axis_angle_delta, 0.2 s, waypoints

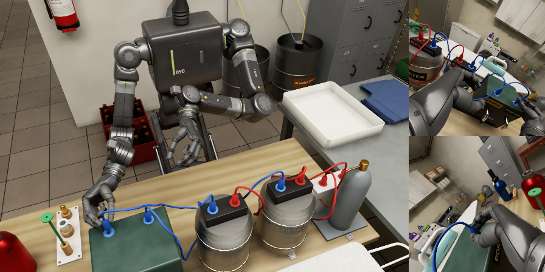R 604 -416 284, 97 12 -20, 12 -99 -1, 11, tips 13 32 125, 23 59 125, 6 58 125, -10 43 56, -22 42 51. L 491 -182 321, 47 -76 -45, -85 -53 0, 29, tips 15 -25 124, 24 -69 125, 6 -69 125, -10 -40 66, -22 -39 59. Base. Camera 1150 -304 1002, -71 23 -67, 34 94 -3

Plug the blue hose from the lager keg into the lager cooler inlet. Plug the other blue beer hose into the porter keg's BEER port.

right position: -0.1 0.0 0.3; rotation: 0.96 0.27 -0.10 0.5; gripper: 0.0; thumb: 0.2 2.3 -0.8; index: -0.1 -0.9 -0.4; middle: -0.1 -1.2 -0.6; ring: 0.0 0.0 0.0; little: 0.0 0.0 0.0
left position: 0.0 -0.1 0.0; gripper: 3.0; thumb: 0.0 0.1 0.0; index: 0.0 0.0 0.0; middle: 0.0 -0.1 0.0; ring: 0.0 0.0 -0.1; little: 0.1 -0.1 -0.1
base: 0.0 0.0 0.0
